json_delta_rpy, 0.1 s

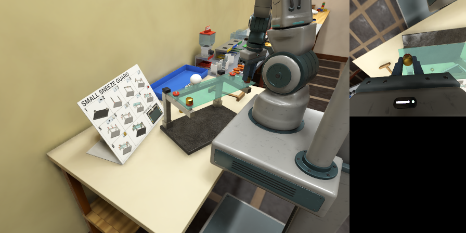R 245 -238 243, 5 -1 -100, 34 94 0, 25. Base. Camera -33 638 630, 51 -65 -56, -80 -61 -2

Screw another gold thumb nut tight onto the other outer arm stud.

{"arm": {"rotation": {"roll": 0.0, "pitch": 0.1, "yaw": -0.3}, "grip": 0.00}}
